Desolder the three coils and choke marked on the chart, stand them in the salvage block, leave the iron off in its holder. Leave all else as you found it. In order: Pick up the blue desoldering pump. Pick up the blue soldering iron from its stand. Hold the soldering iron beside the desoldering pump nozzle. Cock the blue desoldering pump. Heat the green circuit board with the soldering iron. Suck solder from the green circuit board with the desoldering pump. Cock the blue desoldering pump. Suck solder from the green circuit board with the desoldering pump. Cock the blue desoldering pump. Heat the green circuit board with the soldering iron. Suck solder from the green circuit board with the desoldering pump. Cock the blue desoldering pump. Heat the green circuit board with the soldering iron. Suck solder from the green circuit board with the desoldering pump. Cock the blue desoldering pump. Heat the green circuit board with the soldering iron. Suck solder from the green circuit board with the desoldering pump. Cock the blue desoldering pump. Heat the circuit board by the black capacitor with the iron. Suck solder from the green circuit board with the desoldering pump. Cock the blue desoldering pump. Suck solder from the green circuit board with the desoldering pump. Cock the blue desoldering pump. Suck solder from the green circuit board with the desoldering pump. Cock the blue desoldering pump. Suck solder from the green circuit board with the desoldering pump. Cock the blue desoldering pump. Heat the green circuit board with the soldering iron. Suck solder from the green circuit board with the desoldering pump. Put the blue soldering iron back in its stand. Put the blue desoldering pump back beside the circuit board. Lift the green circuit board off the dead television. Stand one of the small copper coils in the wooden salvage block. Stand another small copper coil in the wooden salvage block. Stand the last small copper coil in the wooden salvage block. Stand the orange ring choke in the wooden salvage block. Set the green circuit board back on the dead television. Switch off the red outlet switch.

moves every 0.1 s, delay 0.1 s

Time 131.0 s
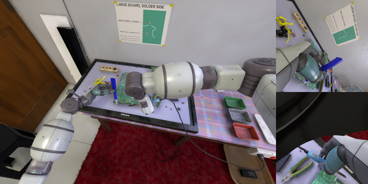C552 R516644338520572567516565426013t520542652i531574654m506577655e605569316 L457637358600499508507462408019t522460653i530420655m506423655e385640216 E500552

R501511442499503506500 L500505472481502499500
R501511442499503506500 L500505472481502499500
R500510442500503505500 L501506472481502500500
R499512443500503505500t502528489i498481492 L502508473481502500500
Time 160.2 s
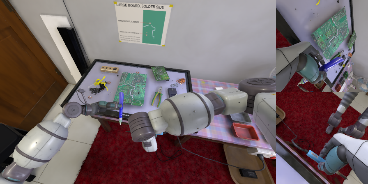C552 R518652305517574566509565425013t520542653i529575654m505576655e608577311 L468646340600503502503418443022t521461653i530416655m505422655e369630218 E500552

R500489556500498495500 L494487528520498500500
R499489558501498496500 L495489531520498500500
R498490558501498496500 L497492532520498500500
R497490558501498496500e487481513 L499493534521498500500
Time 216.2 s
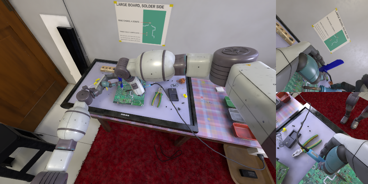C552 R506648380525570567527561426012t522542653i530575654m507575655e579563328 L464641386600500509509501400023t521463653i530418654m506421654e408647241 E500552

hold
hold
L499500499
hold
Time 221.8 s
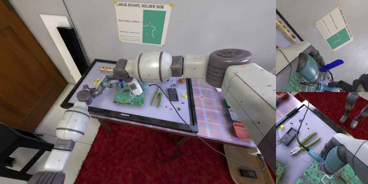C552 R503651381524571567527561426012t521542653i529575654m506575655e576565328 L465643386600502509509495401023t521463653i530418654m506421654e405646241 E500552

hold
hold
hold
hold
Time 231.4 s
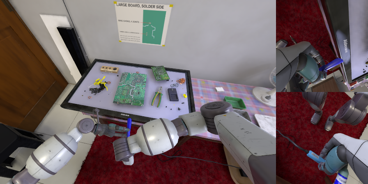C552 R488702292510575565489566426013t519542652i529575654m506577655e584611303 L480679310600500495500400499019t521460653i530420654m506422655e369629214 E500552

hold
hold
R500500508 L499501502499500502500
R500500516 L499501504499500504500
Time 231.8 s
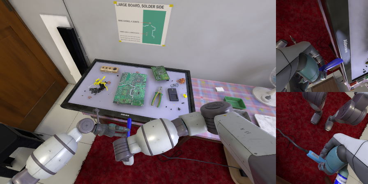C552 R488702292510575565489566426013t519542652i529575654m506577655e584610303 L480679310600500495500400499019t521460653i530420654m506422655e369629214 E500552

R500500520 L499500506499500505500
R501500517 L500500505498500505500
R501499515 L500500506
R500499513 L500500507
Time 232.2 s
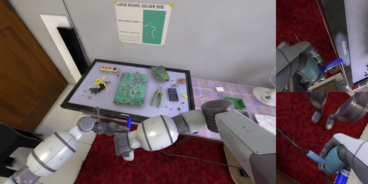C552 R488702299510575565489566426013t519542652i529575654m506577655e584608304 L479680312600507495507400501019t521460653i530420654m506422655e368629218 E500552

R500500515 L500499510
R500500518 L501499512
R501500521 L501498515
R502501522t507529489 L501498516
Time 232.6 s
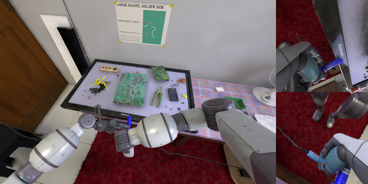C552 R488701304509574567490567427013t519542652i529575654m506577655e584607305 L480680316600507495507400501019t521460652i530420655m506422655e370630222 E500552

R502501523 L501498515
R502501522 L500498514t501488497m500509497
R501501521 L500499512
R502502519t505529489i501481493m500489495 L500499509
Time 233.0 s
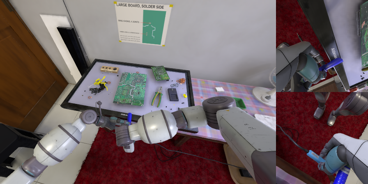C552 R488701310509573568490569428013t520542653i529575654m506576655e584605307 L480680322600507494507400501019t521459652i530419655m506421655e372631226 E500552

R502501516 L500499505
hold
R502502511
hold
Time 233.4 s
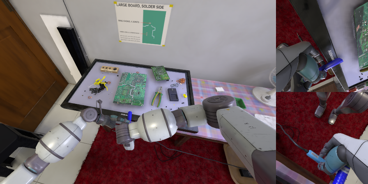C552 R488701312508572569490570429013t520542653i530575654m506576655e584605307 L480680324600507495507400501019t521459652i530419655m506421655e372631227 E500552

hold
hold
L500501500500499498500t500495499i500505499m500505498
L500502500500498496500t501500500i500501500m500501500
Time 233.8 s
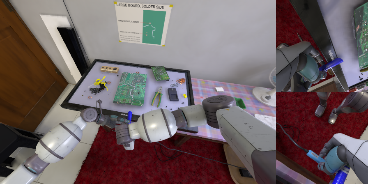C552 R488701312508571570490570430013t520542653i530575654m506576655e584605307 L480680324600507495507400501019t521459652i530419655m506421655e372631226 E500552

L501503499501498495500t500501500i500499500m500499500
L501503499501498495500
L501503499i500500499m500499500
L500502499499499498500t500501500m500498500
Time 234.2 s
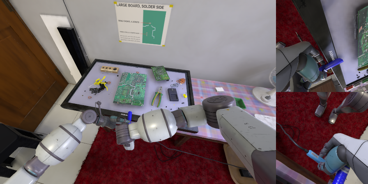C552 R488701312508571570491570430013t520542653i530575654m506576655e584605307 L480680324600501497501400499024t522462653i530416655m506420655e374633223 E500552

Lt500502500i500498500m500497500
hold
L500501501t500502499
Lt500502500i500501500m500499500
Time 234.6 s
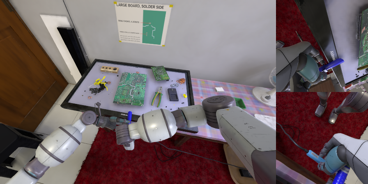C552 R488701312508571570491571430013t520542653i530575654m506576655e584605307 L480680323600500498500400500028t522464653i530414655m506417656e374633223 E500552

Lt500502500i500502499m500500499
L501501502t500502501i500503500
hold
hold
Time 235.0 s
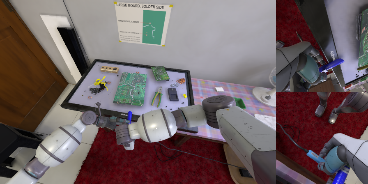C552 R488701312508571570491571430013t520542653i530575654m506576655e584605307 L480680324600500498500400500029t521466653i530416655m506417655e374633223 E500552

L500501501
hold
hold
Lt500496500i500502500m500504500
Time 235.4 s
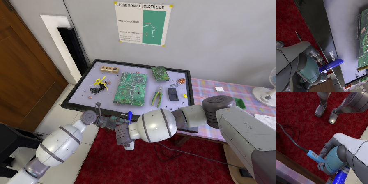C552 R488701312508571570491570430013t520542653i530575654m506576655e584605307 L480680324600500498500400500029t521466653i530417655m506417655e374633223 E500552

L500501501t500495500m500505500
L499501501t500495500m500505500
Lt500500499m500505500
Lt500499499i500503499m500501499
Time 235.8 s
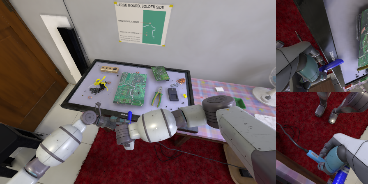C552 R488701312508571570491570430013t520542653i530575654m506576655e584605307 L480680324600500498500400500024t521463654i530417655m506421655e374633223 E500552

Lt500495499i500505499m500501499
Li500505499
hold
hold
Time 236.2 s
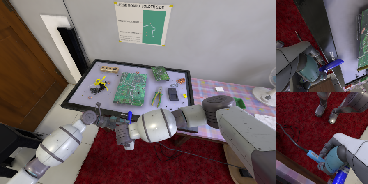C552 R488701312509571570491571430013t520542653i530575654m506576655e584605307 L480681324600500498500400500022t521463653i530419655m506422654e374633223 E500552

R502501500
R502501490e502499500 L500501499
R501502481
R500501472 L500500499
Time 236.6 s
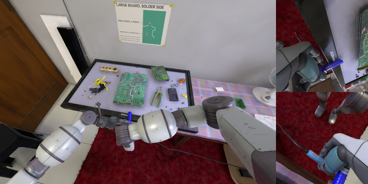C552 R488701309509573568490569428013t520542653i530575654m506576655e584605306 L480681323600500498500400500022t520463653i530419655m506422654e374633222 E500552

R499500463 L500498499
R501497459498501500500 L500494500t503495499
R507489461 L498483501
R515477469499500500500 L495471502
